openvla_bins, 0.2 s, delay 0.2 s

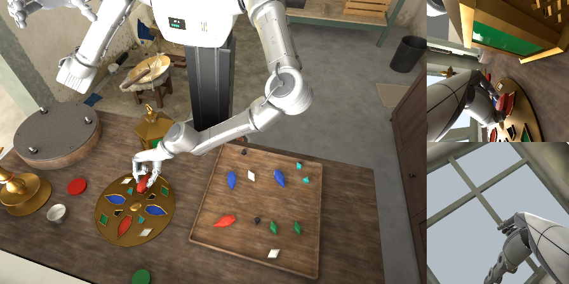R -298 -251 493, 44 77 -47, -85 19 -49, 104, tips 9 -10 133, 25 112 135, 7 113 135, -11 113 131. L -240 136 890, -24 93 28, 93 30 -22, 13, tips 15 -31 134, 16 -72 135, 7 -49 68, -11 -46 60. Base. Camera 806, -2 -63 -77

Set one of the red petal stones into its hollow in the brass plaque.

128 128 128 128 128 128 255 128 128 128 128 128 128 128 128 128 128 128 128 128 131 131 128 128 128 0 128 128 128 128 128 128 128 128 128 128 128 128 128 128 128
